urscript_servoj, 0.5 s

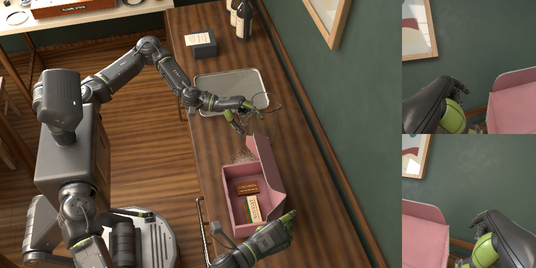R joints 65 71 -55 92 114 -19 -5, 613 -319 224, 54 59 -60, 75 -1 66, 47, tips 15 4 124, 15 90 126, 7 44 74, -10 40 66, -21 39 60. L joints 97 41 -94 110 9 -43 115, 603 28 230, 57 -56 -60, -74 -5 -67, 48, tips 15 -4 125, 15 -89 125, 6 -44 74, -10 -40 66, -21 -39 60. Torso joints 372. Base. Camera 384 -753 1243, 4 60 -80, 99 -14 -6
servoj([1.1373, 1.2324, -0.9557, 1.6003, 1.9957, -0.3364, -0.0790]) # right
rq_move(129) # right
set_thumb([0.015, 0.004, 0.124]) # right
set_index([0.015, 0.090, 0.126]) # right
set_middle([0.007, 0.044, 0.074]) # right
set_ring([-0.010, 0.040, 0.066]) # right
set_little([-0.021, 0.039, 0.060]) # right
servoj([1.6867, 0.7141, -1.6489, 1.9150, 0.1530, -0.7588, 2.0022]) # left
rq_move(129) # left
set_thumb([0.015, -0.004, 0.125]) # left
set_index([0.015, -0.089, 0.125]) # left
set_middle([0.006, -0.044, 0.074]) # left
set_ring([-0.010, -0.040, 0.066]) # left
set_little([-0.021, -0.039, 0.060]) # left
set_torso([0.372])
set_base([0.000, 0.000, 0.0000])

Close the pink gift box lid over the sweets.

servoj([1.0804, 1.1432, -0.8951, 1.5967, 1.9143, -0.2734, -0.3900]) # right
set_index([0.015, 0.089, 0.126]) # right
set_middle([0.007, 0.043, 0.074]) # right
servoj([1.7246, 0.6136, -1.7398, 1.8298, 0.0031, -0.7555, 1.8465]) # left
